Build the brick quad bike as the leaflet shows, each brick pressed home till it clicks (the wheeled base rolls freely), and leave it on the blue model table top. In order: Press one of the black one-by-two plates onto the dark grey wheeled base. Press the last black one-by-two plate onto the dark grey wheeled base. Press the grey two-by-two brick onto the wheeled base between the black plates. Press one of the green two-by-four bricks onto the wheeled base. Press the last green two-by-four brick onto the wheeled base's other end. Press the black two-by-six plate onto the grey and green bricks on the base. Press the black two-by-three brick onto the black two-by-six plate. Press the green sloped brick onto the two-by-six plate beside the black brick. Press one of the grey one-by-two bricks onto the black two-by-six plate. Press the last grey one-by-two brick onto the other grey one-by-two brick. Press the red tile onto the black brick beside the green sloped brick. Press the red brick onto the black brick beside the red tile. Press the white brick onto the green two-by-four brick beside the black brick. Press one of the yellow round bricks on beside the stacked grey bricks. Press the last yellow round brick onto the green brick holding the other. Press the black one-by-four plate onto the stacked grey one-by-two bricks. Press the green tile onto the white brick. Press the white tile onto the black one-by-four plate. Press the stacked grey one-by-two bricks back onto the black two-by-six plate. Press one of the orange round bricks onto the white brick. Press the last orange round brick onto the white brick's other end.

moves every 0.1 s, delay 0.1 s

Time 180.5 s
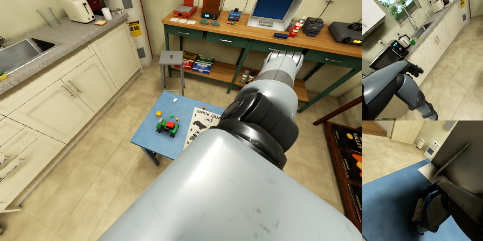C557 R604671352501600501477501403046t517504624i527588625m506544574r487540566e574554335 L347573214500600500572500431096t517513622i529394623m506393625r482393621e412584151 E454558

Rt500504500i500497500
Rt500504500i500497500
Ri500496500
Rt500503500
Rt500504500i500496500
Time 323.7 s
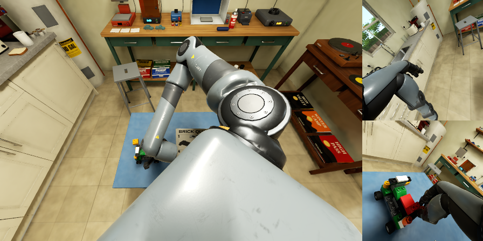C557 R464654307496600504446494584006t517536623i524558625m506559624r487542556e507552348 L347574214500600500572500431096t517513622i529394623m506393625r482393621e413585152 E454558

hold
R501502501t503519493r500501500
hold
R501502500
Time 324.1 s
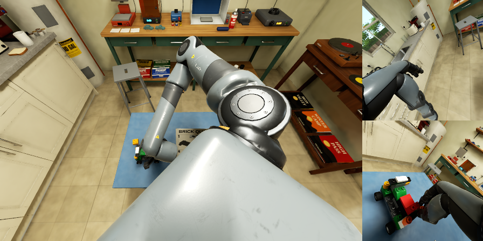C557 R464654307496600504446494584006t517536623i524558625m506559624r486543556e508552348 L347574214500600500572500431096t517513622i529394623m506393625r482393621e413585152 E454558

R501502500
hold
hold
hold
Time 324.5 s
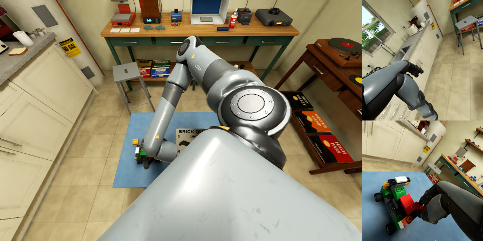C557 R465654307496600504446494584006t517536623i524558625m506559624r486543556e508552348 L347574214500600500572500431096t517513622i529394623m506393625r482393621e413585151 E454558

R501502501
R501502501499500501500
R501503501498500502500
R502503501498500502500
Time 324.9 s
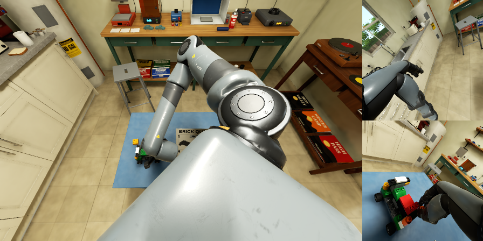C557 R465654307495600503446495584006t517536623i524558625m506559624r486543556e508552349 L347574214500600500572500431096t517513622i529394623m506393625r482393621e413585152 E454558

R502503501499500501500
hold
hold
R501503501500500500500
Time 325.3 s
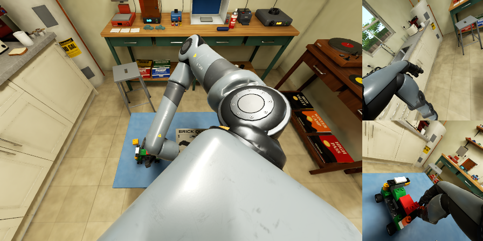C557 R465654307493600502446495584006t517536623i524558625m506559624r486543556e509551349 L347574214500600500572500431096t517513622i529394623m506393625r482393621e413585152 E454558

hold
hold
hold
hold
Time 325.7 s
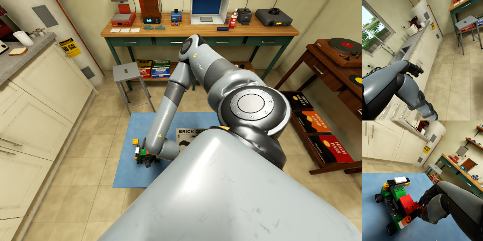C557 R465654307493600502446495584006t517536623i524558625m506559624r486543556e510551349 L347574214500600500572500431096t517513622i529394623m506393625r482393621e413585152 E454558

hold
R501501500t502511497i499493498m500494498
R501500500t500501500i500499500m500499500
Rt500499500i500501500m500501500
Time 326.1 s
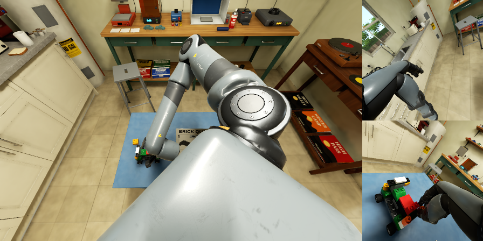C557 R465654307493600502446495584006t517536623i524558625m506559624r486543556e510551349 L347574214500600500572500431096t517513622i529394623m506393625r482393621e413585152 E454558

R500499500t500499500i500502500m500502500
R500493500t500498500i500502500m500502500
R500485500t500498500i500502500m500502500
R500474500t500495500i500505500m500504500r500499503
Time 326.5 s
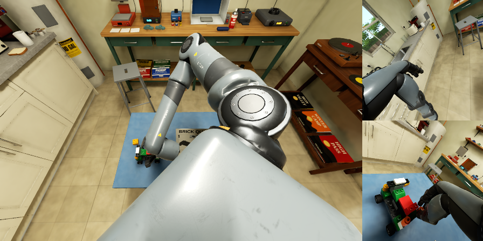C557 R465652307493600502446495584012t517533624i525561625m506561625r486543556e510550349 L347574214500600500572500431096t517513622i529394623m506393625r482393621e413585151 E454558

R501464499t500496500r500499505
R502454497r500499505
R502451492r500499505e501458499
R502465485498499500500r500499505e465443484
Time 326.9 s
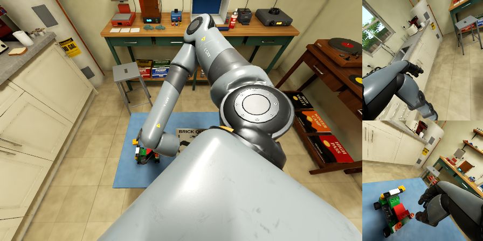C557 R465635306493600502446495584020t517529624i525565625m506565625r487542561e514540350 L347574214500600500572500431096t517513622i529394623m506393625r482393621e413585151 E454558

R503481486499499500500r500499504e434431463
R503489489r500499503e423429440
R503490489500500499500e426431415
R505489490e436437389
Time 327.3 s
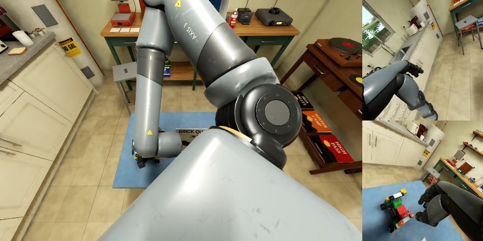C557 R467626301492600500445496584020t517529624i525565625m506565625r487540566e492513336 L347574214500600500572500431096t517513622i529394623m506393625r482393621e413584151 E454558

R508492494502501499500e455457392
R507497498e478482431
R503500500e493495474
Re498499494
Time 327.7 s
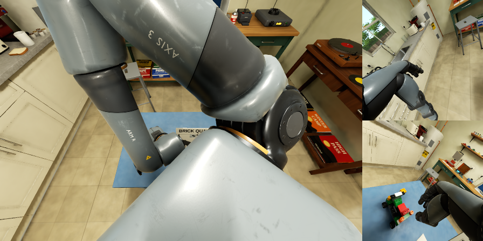C557 R469623300492600502446494584020t517529624i525565625m506565625r487540567e472495299 L347574214500600500572500431096t517513622i529394623m506393625r482393621e413585153 E454558

hold
hold
hold
hold
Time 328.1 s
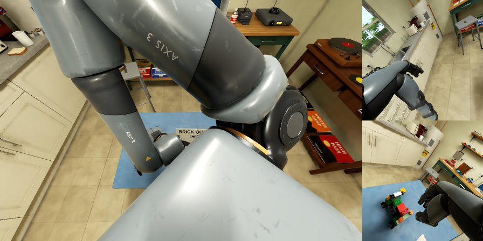C557 R469624299493600502446495584020t517529624i525565625m506565625r487540567e472495296 L347574214500600500572500431096t517513622i529394623m506393625r482393621e413585151 E454558

hold
R500500500
hold
hold
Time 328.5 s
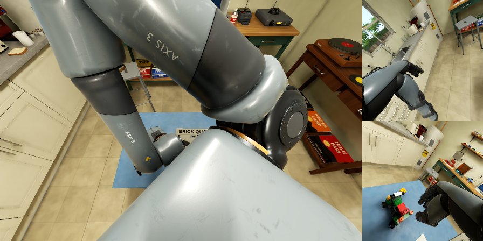C557 R469624299493600502446495584020t517529624i525565625m506565625r487540567e472495296 L347574214500600500572500431096t517513622i529394623m506393625r482393621e413585151 E454558

hold
hold
hold
hold
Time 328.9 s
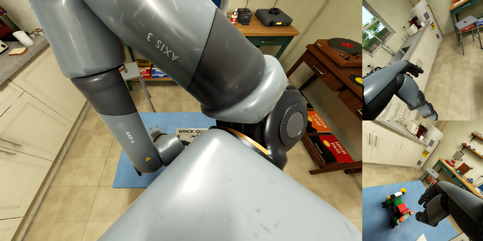C557 R469624299493600502446495584020t517529624i525565625m506565625r487540567e472495297 L347574214500600500572500431096t517513622i529394623m506393625r482393621e413585152 E454558

hold
hold
hold
hold
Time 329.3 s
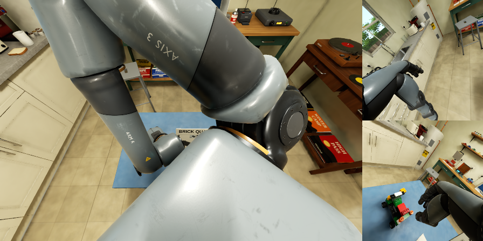C557 R469624299493600502446495584020t517529624i525565625m506565625r487540567e472495296 L347574214500600500572500431096t517513622i529394623m506393625r482393621e413585151 E454558

hold
hold
hold
hold
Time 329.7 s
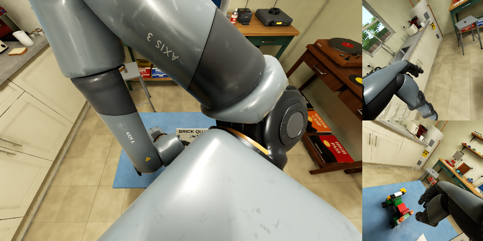C557 R469624299493600502446495584020t517529624i525565625m506565625r487540567e472495296 L347574214500600500572500431096t517513622i529394623m506393625r482393621e413585151 E454558

done
